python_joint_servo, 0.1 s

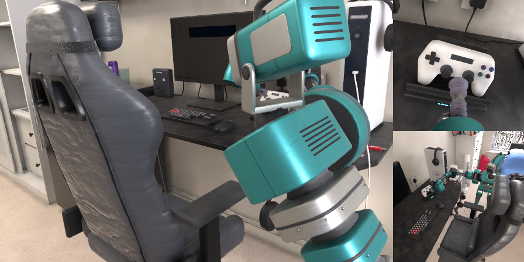R joints 157 56 -123 57 -135 100 -119, 502 -599 933, -18 -87 -47, -90 -5 44, 40. Torso joints 254. Camera -215 556 1203, 66 -69 -30, -73 -68 -6
arm.servo_j([2.739, 0.970, -2.152, 0.999, -2.348, 1.737, -2.079])
arm.gripper.move(0.040)
torso.move(0.254)

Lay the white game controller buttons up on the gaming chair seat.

arm.servo_j([2.736, 0.994, -2.156, 0.994, -2.357, 1.710, -2.087])
